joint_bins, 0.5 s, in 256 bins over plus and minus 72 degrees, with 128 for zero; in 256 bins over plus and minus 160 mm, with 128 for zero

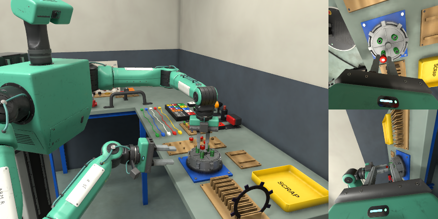R joints 33 31 -63 130 -15 -56 147, 535 4 147, 85 50 -16, -14 -8 -99, 40. L joints 86 35 -88 93 87 -90 155, 628 160 121, 0 0 -100, 99 12 0, 21. Torso joints 641. Base. Camera 714 -749 585, -25 91 -33, 97 26 0

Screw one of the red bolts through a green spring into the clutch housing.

128 128 128 128 128 128 128 94 126 128 128 128 127 129 128 34 128 128 128 128
